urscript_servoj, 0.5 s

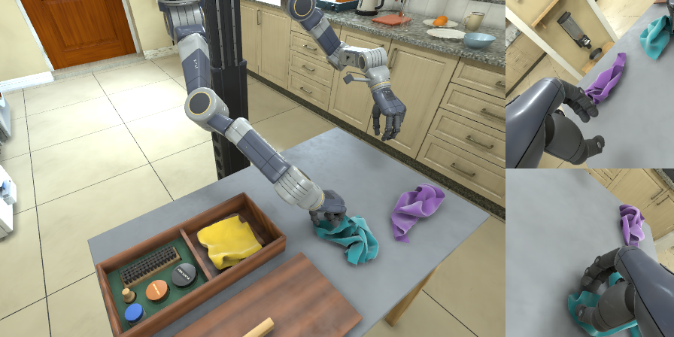R joints 11 61 -62 22 97 -67 -90, 612 -87 21, 1 6 -100, 9 99 6, 25, tips 15 27 125, 24 67 125, 6 67 125, -10 40 66, -22 40 59. L joints 71 45 -84 104 37 -58 12, 526 224 142, 17 -5 -98, -95 26 -17, 26, tips 15 -26 124, 23 -67 125, 6 -67 125, -10 -40 66, -22 -39 59. Torso joints 635. Base. Camera 954 -519 654, -65 39 -65, 53 85 -3
servoj([0.1965, 1.0601, -1.0862, 0.3919, 1.6901, -1.1735, -1.5791]) # right
rq_move(188) # right
set_thumb([0.015, 0.027, 0.125]) # right
set_index([0.024, 0.067, 0.125]) # right
set_middle([0.006, 0.067, 0.125]) # right
set_ring([-0.010, 0.040, 0.066]) # right
set_little([-0.022, 0.040, 0.059]) # right
servoj([1.2340, 0.7842, -1.4728, 1.8220, 0.6516, -1.0068, 0.2128]) # left
rq_move(186) # left
set_thumb([0.015, -0.026, 0.124]) # left
set_index([0.023, -0.067, 0.125]) # left
set_middle([0.006, -0.067, 0.125]) # left
set_ring([-0.010, -0.040, 0.066]) # left
set_little([-0.022, -0.039, 0.059]) # left
set_torso([0.635])
set_base([0.000, 0.000, 0.0000])

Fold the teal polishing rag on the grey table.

servoj([0.1506, 1.0614, -1.0613, 0.3009, 1.7057, -1.1645, -1.6388]) # right
rq_move(187) # right
servoj([1.2263, 0.7867, -1.4692, 1.8136, 0.6540, -1.0051, 0.2129]) # left
rq_move(185) # left
set_middle([0.006, -0.068, 0.125]) # left
set_little([-0.021, -0.040, 0.059]) # left
